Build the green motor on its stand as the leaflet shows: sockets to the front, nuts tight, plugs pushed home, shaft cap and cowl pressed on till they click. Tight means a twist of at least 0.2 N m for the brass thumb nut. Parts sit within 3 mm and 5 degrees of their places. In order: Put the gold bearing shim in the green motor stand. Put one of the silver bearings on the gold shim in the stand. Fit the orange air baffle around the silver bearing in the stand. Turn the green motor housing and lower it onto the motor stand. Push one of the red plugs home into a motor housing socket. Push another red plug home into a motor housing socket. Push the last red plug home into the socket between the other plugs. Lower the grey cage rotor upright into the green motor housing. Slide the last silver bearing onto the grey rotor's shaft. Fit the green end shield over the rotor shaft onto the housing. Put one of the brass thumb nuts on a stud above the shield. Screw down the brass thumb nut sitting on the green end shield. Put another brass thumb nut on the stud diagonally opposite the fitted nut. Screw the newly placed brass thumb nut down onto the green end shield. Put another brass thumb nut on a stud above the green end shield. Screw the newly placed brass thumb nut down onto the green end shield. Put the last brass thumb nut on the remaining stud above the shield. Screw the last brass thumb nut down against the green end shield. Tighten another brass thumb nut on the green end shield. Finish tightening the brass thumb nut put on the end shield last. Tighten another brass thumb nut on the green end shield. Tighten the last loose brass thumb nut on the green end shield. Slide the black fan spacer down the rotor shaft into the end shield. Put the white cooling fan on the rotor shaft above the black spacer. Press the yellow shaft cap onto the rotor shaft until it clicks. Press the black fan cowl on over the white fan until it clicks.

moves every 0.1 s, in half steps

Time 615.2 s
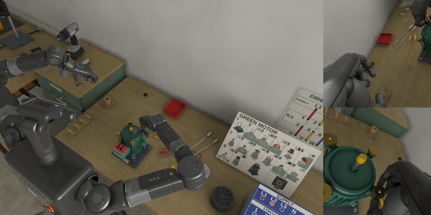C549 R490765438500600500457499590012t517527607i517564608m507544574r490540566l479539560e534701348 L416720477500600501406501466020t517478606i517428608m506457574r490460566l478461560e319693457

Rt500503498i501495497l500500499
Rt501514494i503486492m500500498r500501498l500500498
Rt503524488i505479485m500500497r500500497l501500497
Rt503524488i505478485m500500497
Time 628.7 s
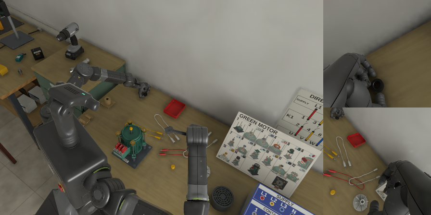C549 R540720393500600500527500596020t516522607i517571607m507544574r490540566l479539559e527695295 L488808547518597487442500419022t517478606i517427608m506457574r490460566l478461560e403724503

hold
L498504499
L498498499
hold
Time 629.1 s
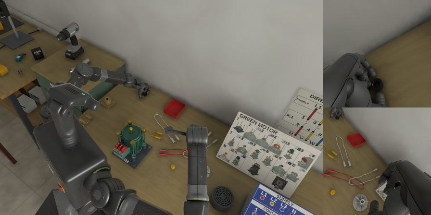C549 R540720392500600500527500596020t516522607i517571607m507544574r490540566l479539559e527695295 L488809547518597487442500419022t517478606i517427608m506457574r490460566l478461560e403724503

hold
hold
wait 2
Lt500496500i500504500
Lt500495500i500505500
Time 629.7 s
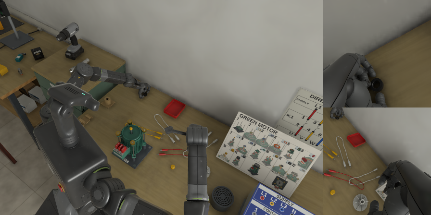C549 R540720393500600500527500596020t516522607i517571607m507544574r490540566l479539559e527695295 L488809547518597487442500419019t517477606i517429608m506457574r490460566l478461560e403724503

hold
Li500505500
Li500505500
Lt500499500i500505500
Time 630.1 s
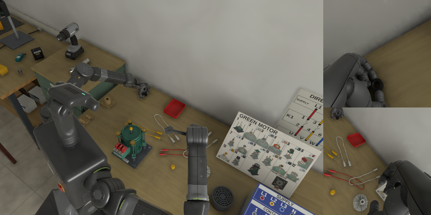C549 R540720393500600500527500596020t516522607i517571607m507544574r490540566l479539559e527695295 L488809547518597487442500419013t517474606i517435608m506457574r490460566l478461560e403724503

Lt500497500i500503500
Lt500500499i500501499
Lt500498499i500503498m500500497r500500497l501500497
Li501503498
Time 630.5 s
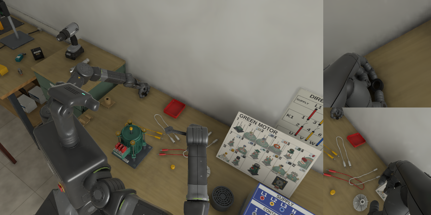C549 R540720393500600500527500596020t516522607i517571607m507544574r490540566l479539559e527695295 L488809547518597487442500419012t517473606i518436607m506457572r490460564l479461558e403724503

Lt501496499i501504499m500500497r500500497
Lm500500497r500500497l501500497
Lt500497499i500505499m500500497r500500497
Lm500500497r500500497
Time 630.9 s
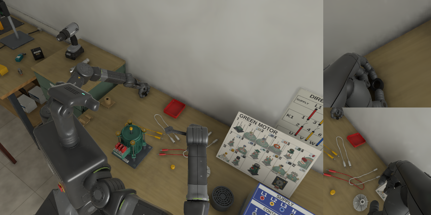C549 R540720393500600500527500596020t516522607i517571607m507544574r490540566l479539559e527695295 L488809547518597487442500419011t518472606i517436608m506457569r491460561l479461555e403724503

Lm500500497l500499498
L500488500
L500462500i501505498m500499498r499499499
L498440486500506500500
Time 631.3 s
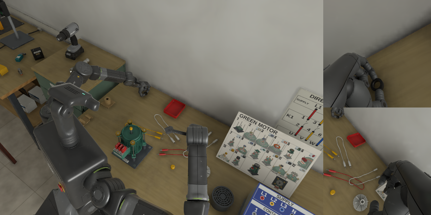C549 R540720393500600500527500596020t516522607i517571607m507544574r490540566l479539559e527695295 L488804547518597487441500419011t518472606i517436608m506456566r490460559l479460553e402723503

L491438452500520500500m500499498r500499499l500499499
L487442422500532500500
L485446407500538500500e450462504
L486446404498538499500r499499499e453466501
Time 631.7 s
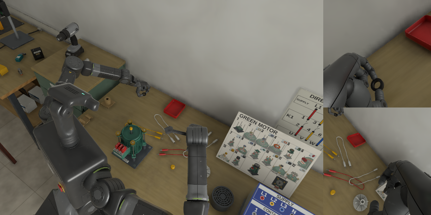C549 R540720393500600500527500596020t516522607i517571607m507544574r490540566l479539559e527695295 L485792531515598484425501434011t518472606i518436608m506455564r490459558l479459553e392715504

L487448402497538501500e454476499
L488448405499540502500e457486498
L486448404500540500500e466486498
L486446404498540499500e469484497
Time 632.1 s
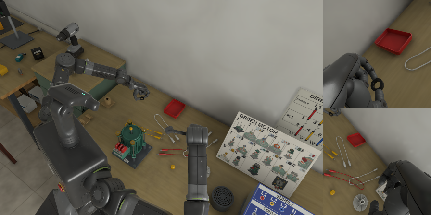C549 R540720393500600500527500596020t516522607i517571607m507544574r490540566l479539559e527695295 L483782512510598481410501457011t518472606i518436608m506455564r490459558l479459552e383711504

L486448404497538501500e477482496
L486446404497538501500
L487446402498540499500
L486450404498540499500
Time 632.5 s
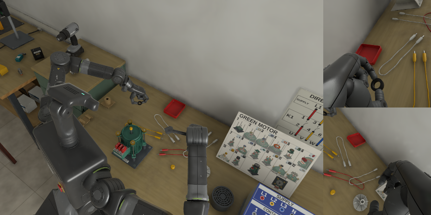C549 R540720393500600500527500596020t516522607i517571607m507544574r490540566l479539559e527695295 L480771492504597478401501483011t518472606i518436608m506455564r490459558l479459552e378707503

L488448405499538502500
L488448405499538502500
L488448405498538499500
L487448406498538499500e514478498
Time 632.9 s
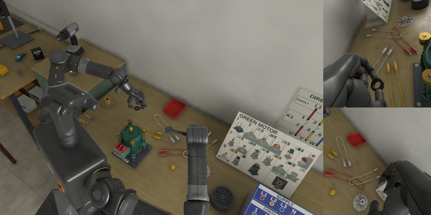C549 R540720393500600500527500596020t516522607i517571607m507544574r490540566l479539559e527695295 L478761472498597478401500510011t518472606i518436608m506455564r490459558l479459552e379705502

L486446404499540502500
L486448404499540502500
L486450404498538499500
L487454402498538499500
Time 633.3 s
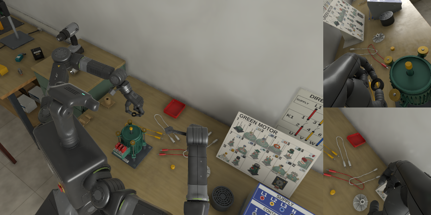C549 R540720392500600500527500596020t516522607i517571607m507544574r490540566l479539559e527695295 L475750452492598479407500538011t518472606i518436608m506455564r490459558l479459552e384700502

L485462401499538502500e548474495
L488478411499534502500e551480494
L491502437498526499500e539492496
L493518462498516499500e527506499
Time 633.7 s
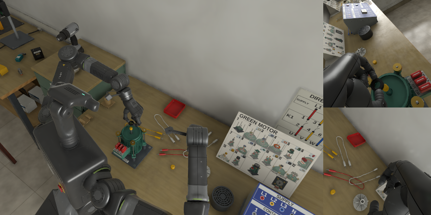C549 R540720392500600500527500596020t516522607i517571607m507544574r490540566l479539559e528695295 L473748436487597482418500557011t518472606i518436608m506455564r490459558l479459552e394696501

L496514485498508499500
L497504497
hold
hold
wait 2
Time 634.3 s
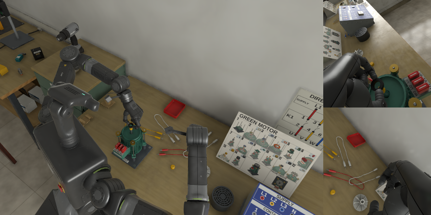C549 R540720392500600500527500596020t516522607i517571607m507544574r490540566l479539559e528695295 L473749434487597481419500559011t518472606i518436608m506455564r490459558l479459552e395697501

hold
L497500501
Lt498498499i501506497r500499499
L497498501
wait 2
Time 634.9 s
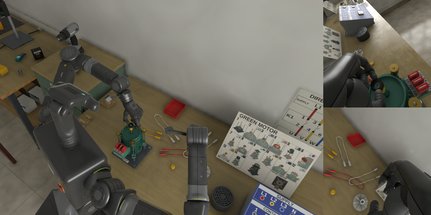C549 R540720392500600500527500596020t516522607i517571607m507544574r490540566l479539559e528695295 L473749435487597481419500559011t517472607i518436608m506455564r490458557l479459552e395697501

L497502501
L499508502502500501500
L499510502
L497510501
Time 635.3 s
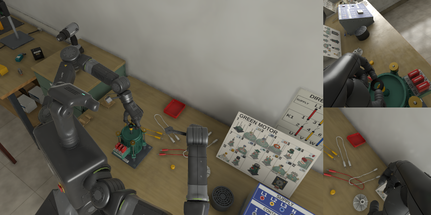C549 R540720392500600500527500596020t516522607i517571607m507544574r490540566l479539559e527695295 L473751435486597482419499559011t517472607i518436608m506455564r490458557l479459552e396698501

L497510501
L497512501
L497510501
L498510499
